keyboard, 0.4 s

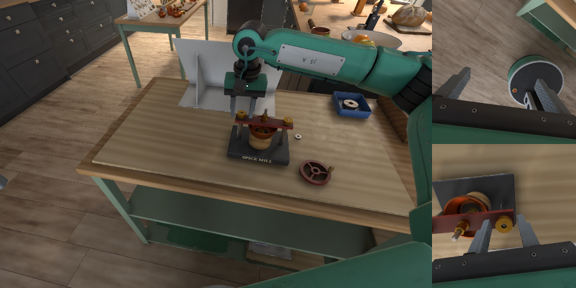R 80 373 490, 0 100 1, -99 0 11, 44. L -489 335 205, 0 100 0, 98 0 21, 110. Base. Camera 526, 0 72 69, 100 0 0

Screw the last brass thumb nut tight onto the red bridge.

R> q25 x40
